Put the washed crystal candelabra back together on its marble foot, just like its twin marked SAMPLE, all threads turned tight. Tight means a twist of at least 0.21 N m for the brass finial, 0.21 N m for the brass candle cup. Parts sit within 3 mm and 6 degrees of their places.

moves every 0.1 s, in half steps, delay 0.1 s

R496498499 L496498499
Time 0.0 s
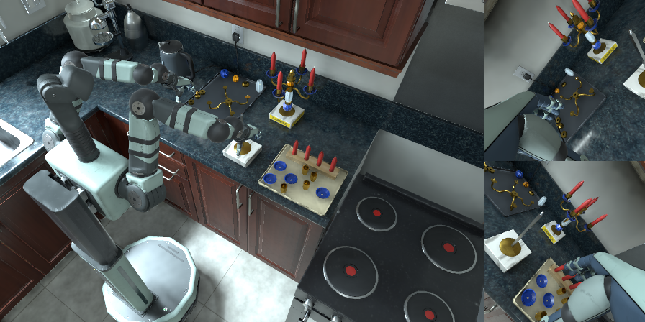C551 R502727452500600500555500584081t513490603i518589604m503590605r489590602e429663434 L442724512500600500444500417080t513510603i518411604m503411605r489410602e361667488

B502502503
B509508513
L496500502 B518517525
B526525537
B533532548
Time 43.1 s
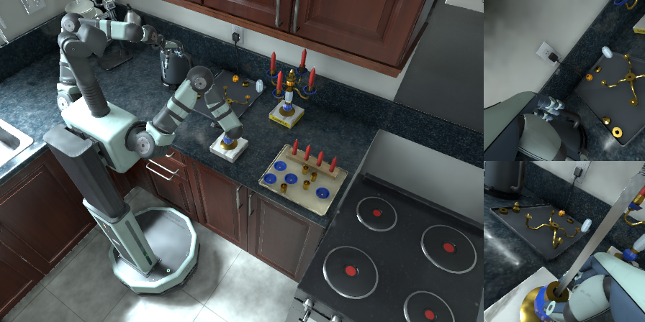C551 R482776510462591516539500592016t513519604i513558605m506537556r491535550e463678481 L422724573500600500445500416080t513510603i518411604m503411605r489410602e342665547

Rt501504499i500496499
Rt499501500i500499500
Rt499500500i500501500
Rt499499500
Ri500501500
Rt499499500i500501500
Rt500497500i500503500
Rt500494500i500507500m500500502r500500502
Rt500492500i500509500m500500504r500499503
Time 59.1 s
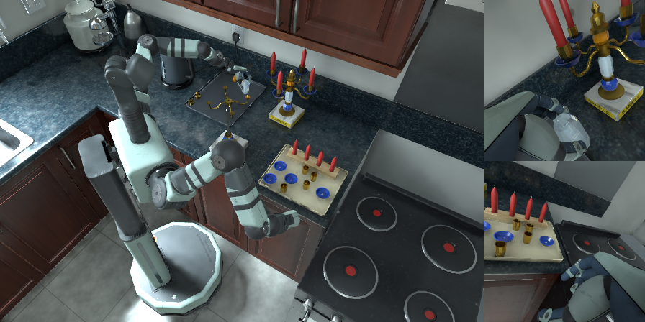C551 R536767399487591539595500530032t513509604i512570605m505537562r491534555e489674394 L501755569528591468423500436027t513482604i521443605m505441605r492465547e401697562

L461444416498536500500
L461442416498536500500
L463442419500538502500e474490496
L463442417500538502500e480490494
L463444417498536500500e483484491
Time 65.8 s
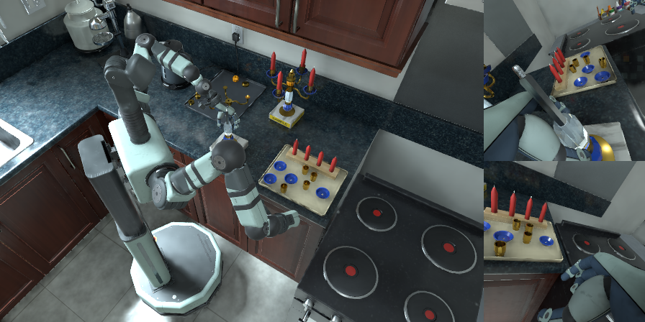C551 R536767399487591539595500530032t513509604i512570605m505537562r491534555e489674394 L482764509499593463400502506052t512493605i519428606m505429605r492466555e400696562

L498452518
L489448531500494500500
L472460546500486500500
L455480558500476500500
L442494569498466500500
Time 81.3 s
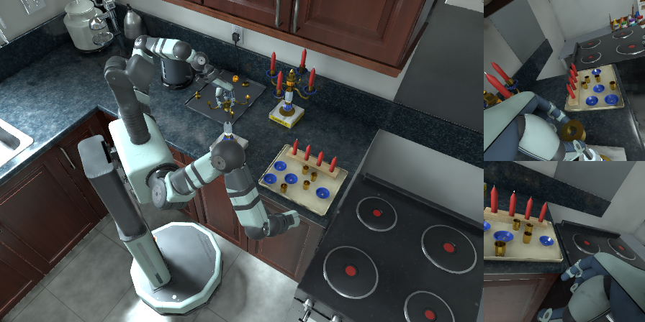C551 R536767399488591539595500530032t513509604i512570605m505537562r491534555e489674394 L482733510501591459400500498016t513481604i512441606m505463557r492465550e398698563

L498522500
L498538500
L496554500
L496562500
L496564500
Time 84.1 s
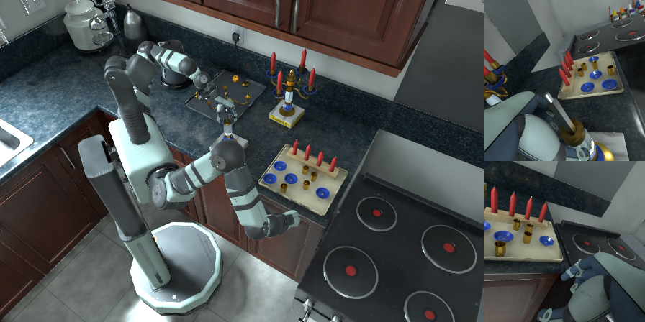C551 R536767399488591539595500530032t513509604i512570605m505537562r491534555e489674394 L482755510501591459400500497031t512491605i512430606m505463562r492466555e399708566

L497472514
L496456522
L495466538500492502500
L491494559502480502500
L489522577506470502500
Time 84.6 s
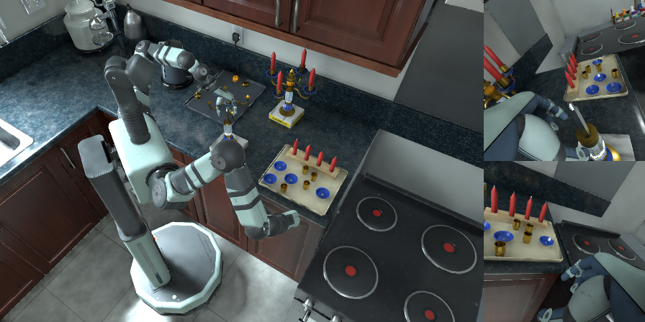C551 R536767399487591539595500530032t513509604i512570605m505537562r491534555e489674394 L482748515502591459400500495031t512491605i512430606m505463562r492466555e396706566

L489536585506464502500
L488540589506462502500
L488542589506462502500
L489540587508464505500
L489540585508464505500
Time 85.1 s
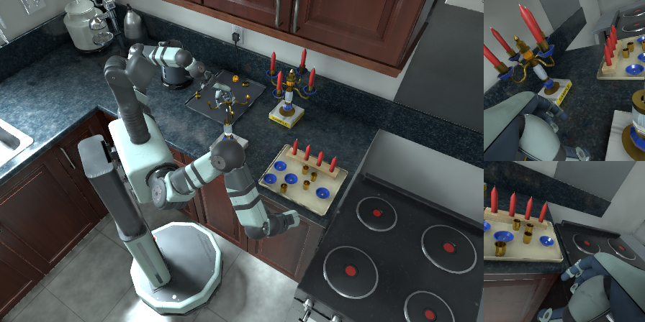C551 R536767399488591539595500530032t513509604i512570605m505537562r491534555e489674394 L480757538512593465406498465031t512491605i512430606m505463562r492466555e387712568

L489540585508464503500
L489540587506462502500
L491538588506462502500e500520504
L491538588508462503500
L489538581508464503500
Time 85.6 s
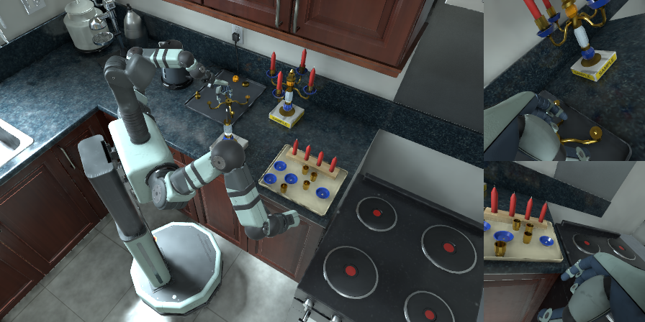C551 R536767399488591539595500530032t513509604i512570605m505537562r491534555e489674394 L478768561519595475424498435031t512491605i512430606m505463562r492466555e384716568

L490534573506468502500
L493528560504474502500
L495518540504482502500
L496508520
L497502508502496500500
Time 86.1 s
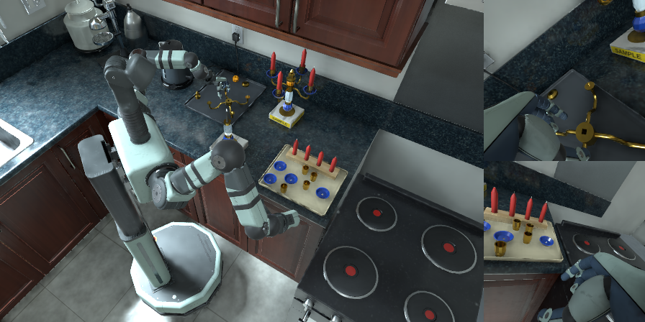C551 R536767399488591539595500530032t513509604i512570605m505537562r491534555e489674394 L477776580521596484443499418031t512491605i512430606m505463562r492466555e386718569

hold
hold
hold
hold
L500498496
hold
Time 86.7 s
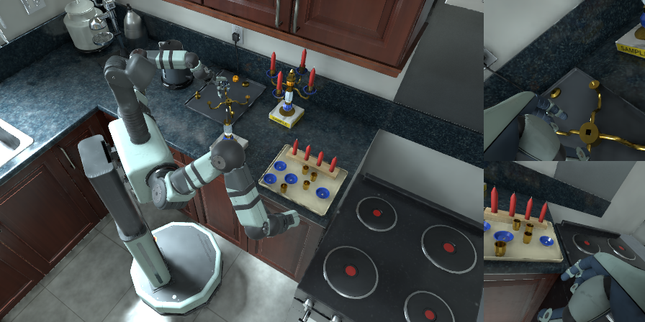C551 R536767399488591539595500530032t513509604i512570605m505537562r491534555e489674394 L477777581522597486445500417031t512491605i512430606m505463562r492466555e386718569

hold
L498498498
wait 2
Lt500501500i501499500m500500501
Lt500505500i502494500m499499510
Lt500512500i504488500m499488529
Lt500516499i505486499m499469539
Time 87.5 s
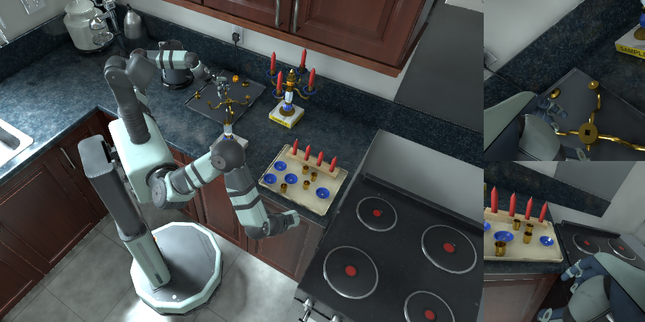C551 R536767399488591539595500530032t513509604i512570605m505537562r491534555e489674394 L477777580522597486445500417036t512494605i514427606m505464569r492466555e386718569

Lt500515498i505487498m501452530
Li504492498m501464514
Li502496499m501477501
Lm500489499
hold
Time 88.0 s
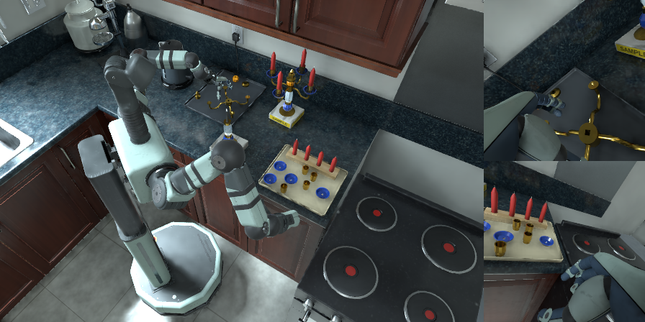C551 R536767399488591539595500530032t513509604i512570605m505537562r491534555e489674394 L477777580522597486445500417080t512510603i520411604m505415605r492466555e386718569

hold
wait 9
L500504500t500492501i500506501m500503500
L504512500t500489501i500510501m500507500
L506522502t500487501i500512501m500510500
L508526503t500493500i500511500m500511500
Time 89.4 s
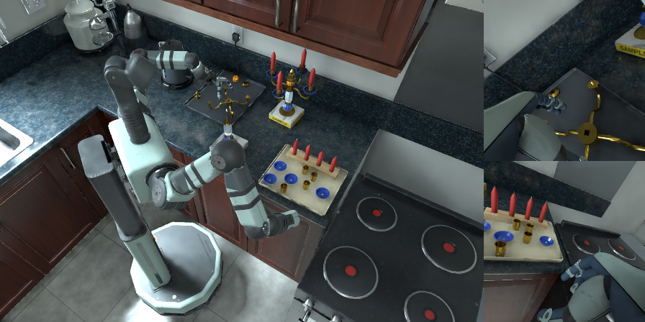C551 R536767399488591539595500530032t513509604i512570605m505537562r491534555e489674394 L477778581522597485445500417076t512504604i520417605m505413605r492466555e387719569

L510530503t500493500i500505500m500511500
L508532501i500504500m500505500
L506532497t500498500i500501500
L506530495t500493500i500504500m500502500
L504522494t500499500i500501500m500501500
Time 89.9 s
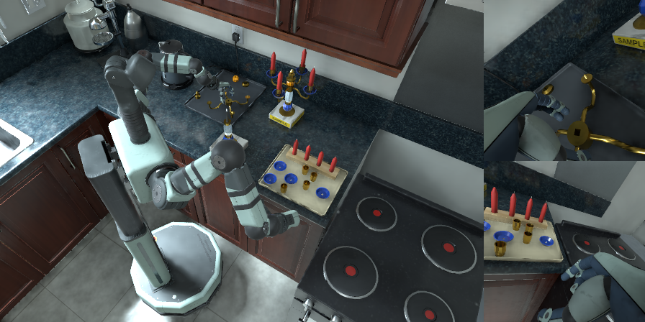C551 R536767399488591539595500530032t513509604i512570605m505537562r491534555e489674394 L480786581521597485445500417055t512494604i520427605m505426605r492466555e390720569

L500514496m500502500
L498506498
L498502498
hold
hold
